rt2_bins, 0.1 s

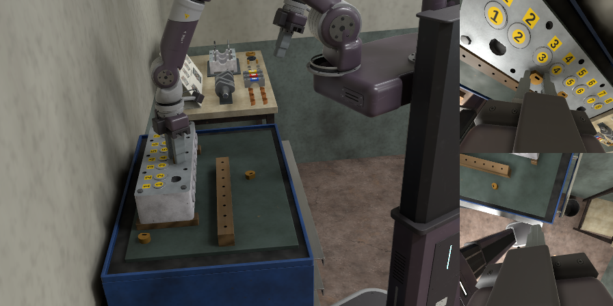R 344 160 272, 2 40 -92, 100 -4 0, 0. L 202 575 129, 0 0 -100, 100 6 0, 26. Base. Camera -854 950 736, 78 -39 -48, -48 -87 -8

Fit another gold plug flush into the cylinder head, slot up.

0 128 128 128 128 128 128 255 128 128 127 128 128 128 255 128 128 128
